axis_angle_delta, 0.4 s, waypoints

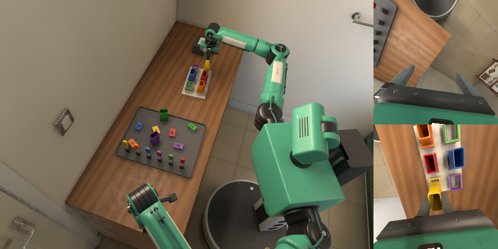R 237 -818 960, -1 0 -100, 94 -35 -1, 27. L 618 117 1092, 0 0 -100, 0 100 0, 110. Base. Camera 558 349 2052, -11 -54 -84, -99 11 6

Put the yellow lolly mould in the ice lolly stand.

right position: 0.0 0.0 -1.0; rotation: 0.18 0.07 0.98 0.5; gripper: 0.0
left position: 0.0 0.0 0.0
